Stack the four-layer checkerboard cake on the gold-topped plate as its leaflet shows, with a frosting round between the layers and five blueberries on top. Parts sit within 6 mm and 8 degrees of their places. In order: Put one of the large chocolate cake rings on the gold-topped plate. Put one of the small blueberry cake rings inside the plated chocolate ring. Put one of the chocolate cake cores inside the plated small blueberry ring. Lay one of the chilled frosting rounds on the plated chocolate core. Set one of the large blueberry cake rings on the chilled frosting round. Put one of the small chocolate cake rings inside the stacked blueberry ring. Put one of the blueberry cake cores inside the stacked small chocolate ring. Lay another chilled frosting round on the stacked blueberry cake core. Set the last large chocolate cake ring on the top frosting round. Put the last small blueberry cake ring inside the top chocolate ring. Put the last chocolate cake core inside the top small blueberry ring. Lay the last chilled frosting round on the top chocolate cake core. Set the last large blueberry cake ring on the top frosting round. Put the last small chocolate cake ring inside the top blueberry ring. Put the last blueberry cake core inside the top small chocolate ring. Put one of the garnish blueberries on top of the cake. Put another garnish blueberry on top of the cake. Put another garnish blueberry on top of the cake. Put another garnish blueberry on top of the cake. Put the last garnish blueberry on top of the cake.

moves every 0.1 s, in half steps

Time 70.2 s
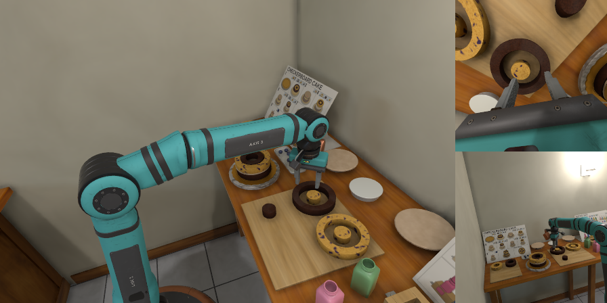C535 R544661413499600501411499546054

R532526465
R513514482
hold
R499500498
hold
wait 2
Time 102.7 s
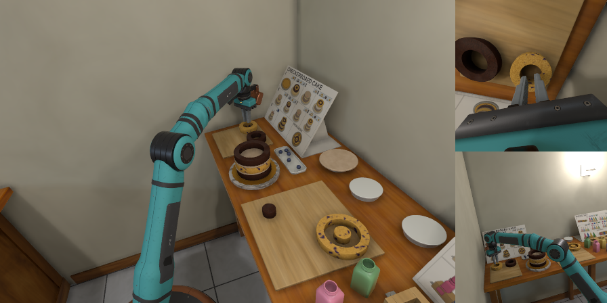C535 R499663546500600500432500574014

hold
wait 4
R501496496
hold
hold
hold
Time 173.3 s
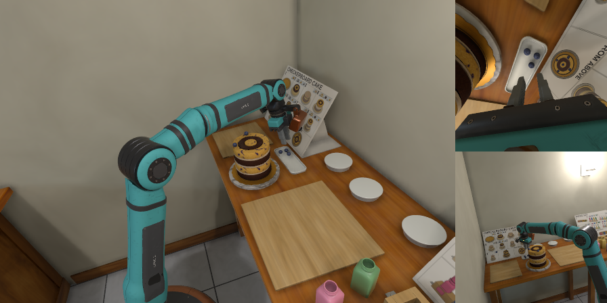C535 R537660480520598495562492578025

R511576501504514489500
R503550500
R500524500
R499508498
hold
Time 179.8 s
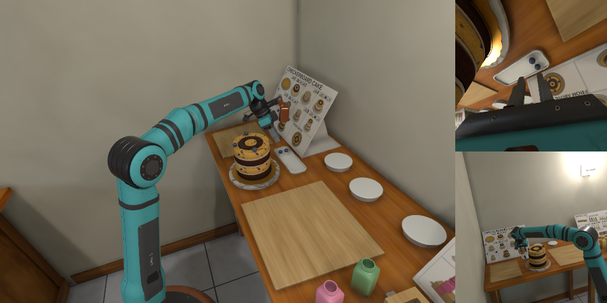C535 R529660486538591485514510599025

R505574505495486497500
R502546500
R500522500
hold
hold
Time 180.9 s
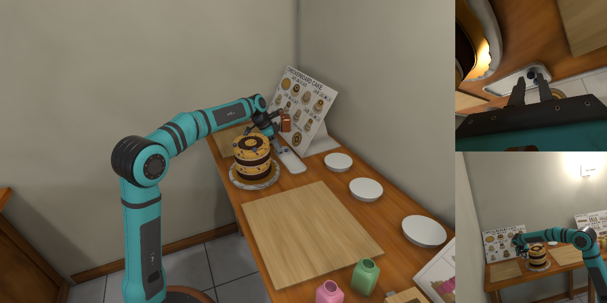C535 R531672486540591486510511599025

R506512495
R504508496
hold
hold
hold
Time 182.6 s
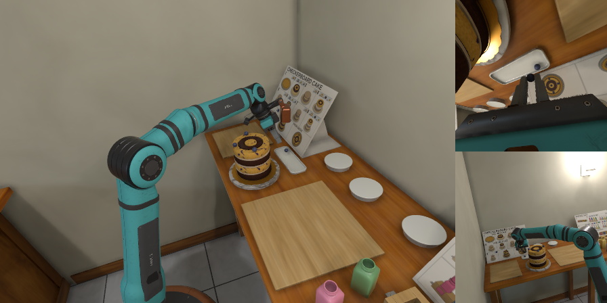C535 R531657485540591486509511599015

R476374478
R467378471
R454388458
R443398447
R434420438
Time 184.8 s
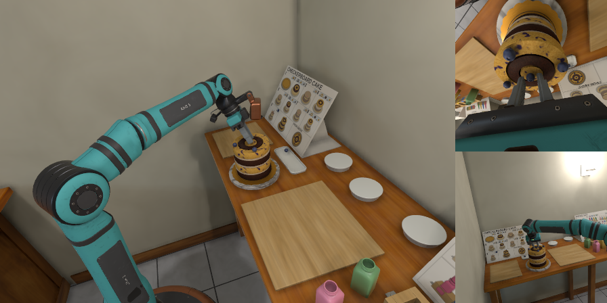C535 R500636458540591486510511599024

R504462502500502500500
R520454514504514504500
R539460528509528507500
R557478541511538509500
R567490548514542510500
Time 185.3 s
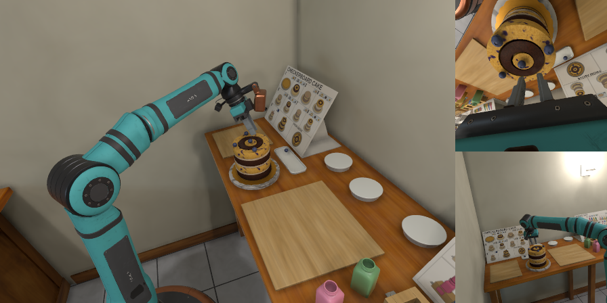C535 R506629462535592485522508597024

R568504548514544509500
R567512549515544510500
R564522547514544510500
R562530547513544510500
R562538544514544509500
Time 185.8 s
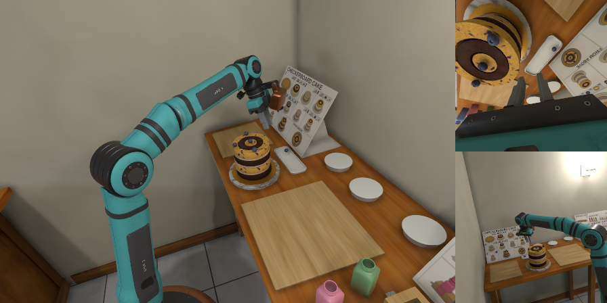C535 R520633473523596485552501585024

R558544544514544510500
R553552540514544510500
R549558538515544511500
R543566534515544510500
R537572531515544511500
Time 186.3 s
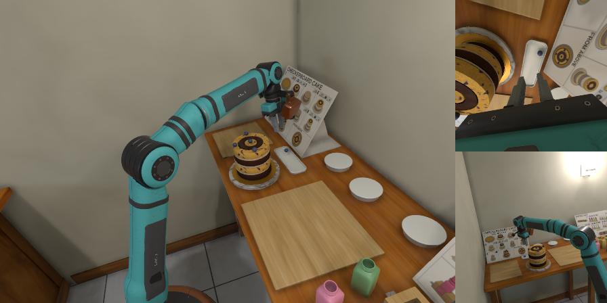C535 R532645482511599490577498563024

R531576525515544510500
R524580522513542509500
R517582518514538508500
R511582513511534508500
R506566507508526506500
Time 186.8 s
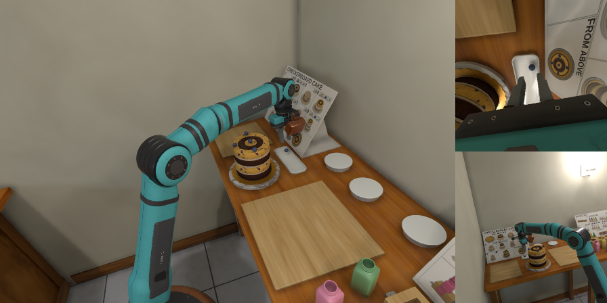C535 R538662487501600498593500537024

R501546503506516502500
R500524500
hold
R498500499500500500500
hold
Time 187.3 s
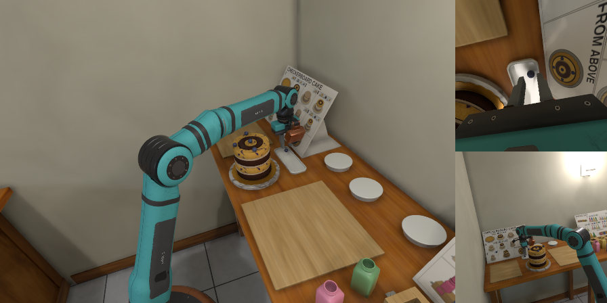C535 R538669487500600500595500530024

hold
hold
hold
R498506499
R498516499
R498522499
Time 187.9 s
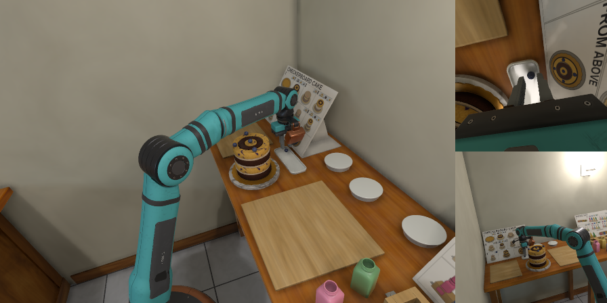C535 R538671487500600500595500530024

R498522499
R498518499
R498514499
R499508497
hold
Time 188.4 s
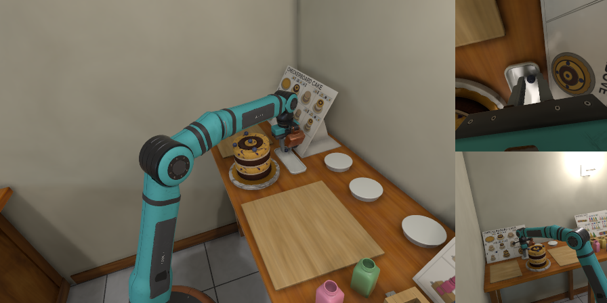C535 R538674488500600500595500530025

R499502497
hold
R499502497499500502489
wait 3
R498502499500500500497
hold
hold
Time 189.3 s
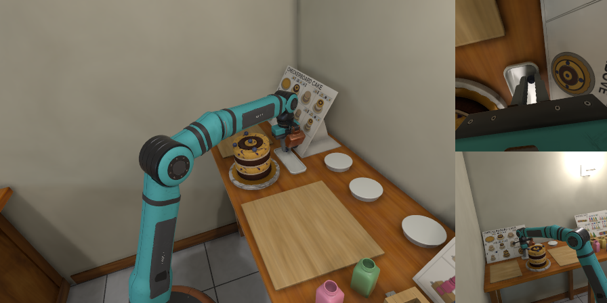C535 R538674488500600500595500530015

R497482497
R495460494
R488426486
R478402476
R466388462
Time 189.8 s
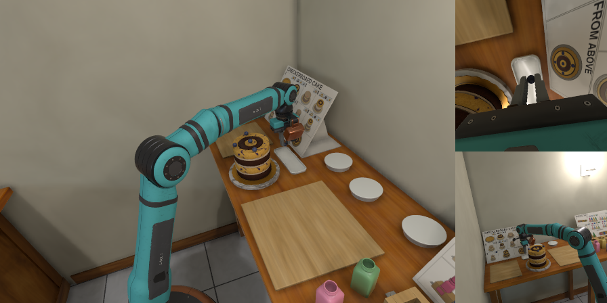C535 R537665486500600500595500530015

R458382453
R448388444
R444392438
R436402430
R433412425
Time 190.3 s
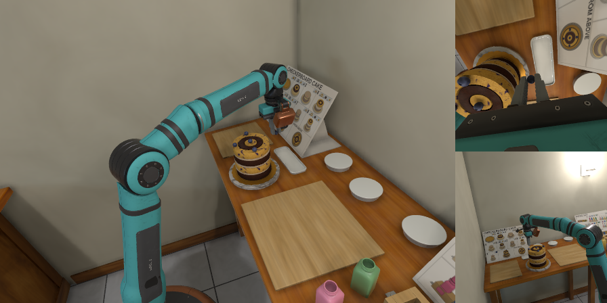C535 R525639472500600500595500530015

R433432427
R439456433
R455486450
R472508468
R486520485
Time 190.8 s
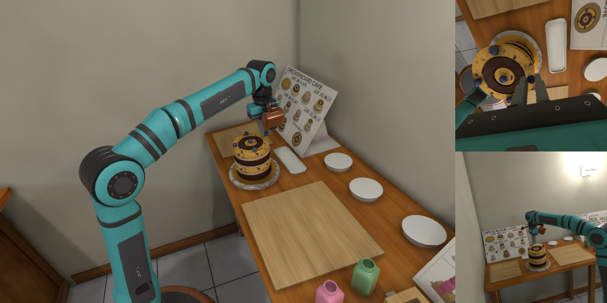C535 R514634461500600500595500530015

R494520494
R497512497
R498504499500500500509
hold
R498498499
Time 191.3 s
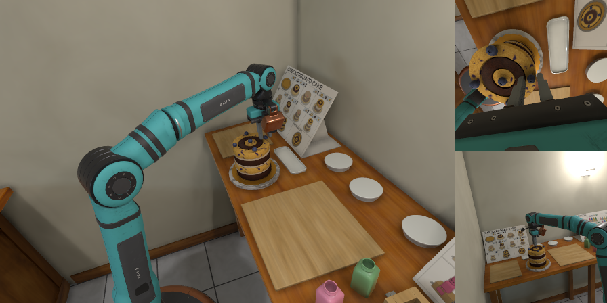C535 R514636461500600500595500530024

hold
hold
hold
R499484497
R497468497
R492440491
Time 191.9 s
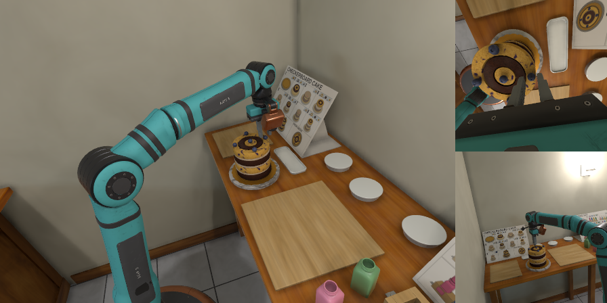C535 R514633461500600500595500530024

R485420487500500500535
R477406478
R471406472
R470420470
R471438472
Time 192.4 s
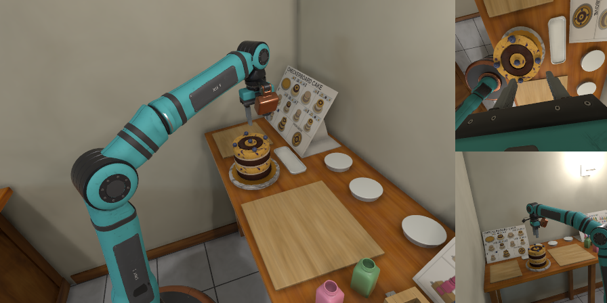C535 R509615456500600500595500530059

R479460479
R485476487
hold
R497494497
hold
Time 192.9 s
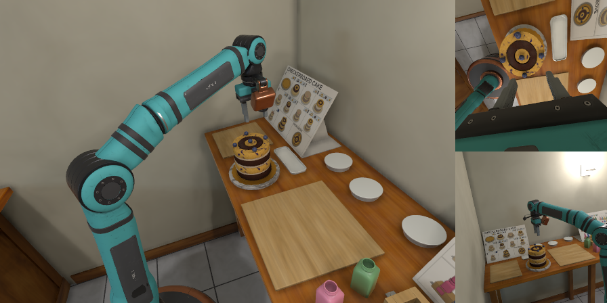C535 R507611454500600500595500530059

hold
hold
hold
hold
hold
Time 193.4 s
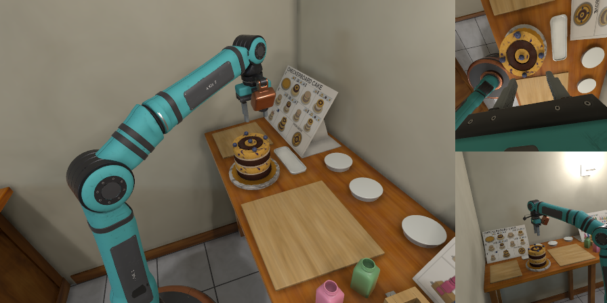C535 R507611454500600500595500530059

hold
hold
hold
hold
hold
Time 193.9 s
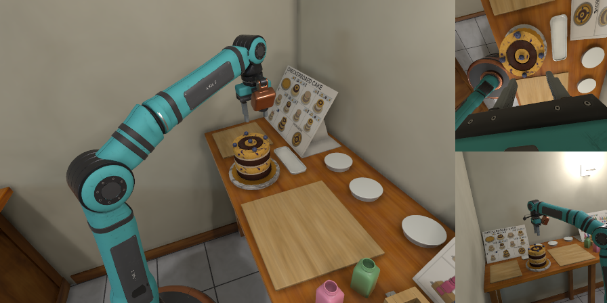C535 R507611454500600500595500530059

done
